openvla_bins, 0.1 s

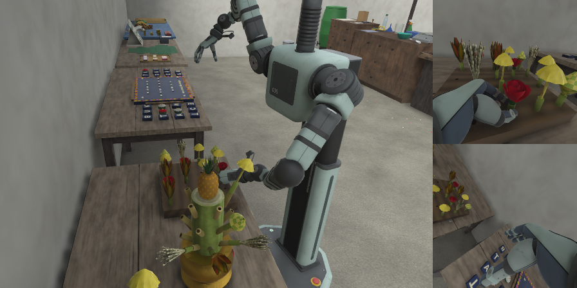R -47 -414 1512, -2 88 47, -90 18 -39, 81, tips 13 -10 103, 18 89 104, 3 90 105, -11 90 102. L 23 135 1330, -27 13 95, 95 -12 29, 5, tips 12 -26 105, 13 -49 105, 5 -36 62, -8 -34 55. Base. Camera 1513, 3 -88 -47

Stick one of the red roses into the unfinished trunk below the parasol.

128 128 128 128 128 128 255 128 128 128 128 128 128 128 128 128 128 128 128 128 127 127 128 128 128 0 128 128 128 128 128 128 128 128 128 128 128 128 128 128 128
